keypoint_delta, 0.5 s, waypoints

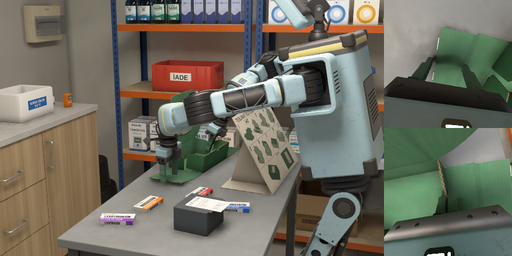R 68 604 2088, -35 92 17, 43 0 90, 2. L -91 617 1763, -1 100 8, 48 -7 88, 72. Base. Camera 641, 0 24 97, 100 1 0

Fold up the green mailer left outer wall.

R501509500504501500499502492 L511478521501498503501501504 B499500500
